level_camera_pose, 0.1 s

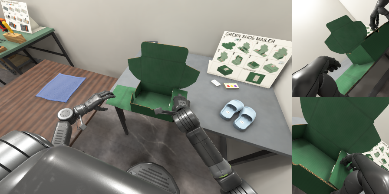R 150 534 341, 1 97 26, 23 -25 94, 84, tips 14 1 125, 21 99 125, 4 101 124, -13 91 121, -27 92 108. L -226 580 411, 51 71 48, -53 70 -48, 85, tips 15 3 124, 21 -97 125, 4 -97 125, -12 -97 122, -27 -94 107. Base. Head 20 51. Camera 624, 0 79 62, 100 1 0
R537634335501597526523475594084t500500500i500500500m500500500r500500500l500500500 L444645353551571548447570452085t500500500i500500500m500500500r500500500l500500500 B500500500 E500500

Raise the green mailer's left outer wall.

R537637335500598522523479595069t502517500i500488502m500489501l500502499 L455644352552574543443567453085i500499500m500499500l499498499 E501499
